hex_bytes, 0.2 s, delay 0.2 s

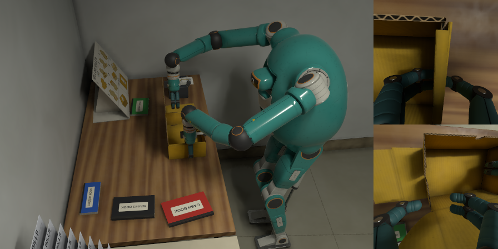R -87 1115 1557, 2 97 -22, 9 -22 -97, 48, tips 0 -33 130, 12 32 130, -12 32 130. L -17 1216 1322, -1 100 2, 9 2 -100, 4, tips 0 13 129, 12 -8 130, -12 -7 130. Base. Camera 1238, -2 62 78, 100 3 0

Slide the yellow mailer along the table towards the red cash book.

85D74D7EE8008008009D18008008008008008008008008007EE883807800800800FFF800800800800800800800800800800800800
